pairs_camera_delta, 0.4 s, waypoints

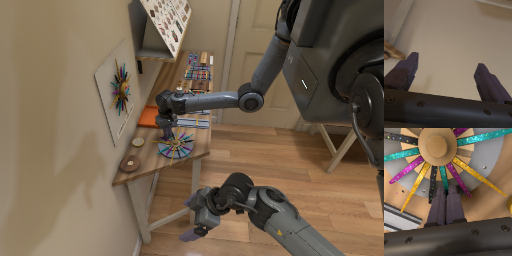R -122 30 1111, -3 74 67, -78 40 -48, 6. L -14 269 657, -58 57 58, -9 66 -75, 94. Base. Camera 794, 3 -75 -67

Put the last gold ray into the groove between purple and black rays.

R: position x=+2 y=-10 z=-7 rotation rx=+0.0 ry=+0.7 rz=+0.7 grip=+15 | L: position x=+0 y=+0 z=+0 | base forward=+0 left=+0 turn_left=+0.0
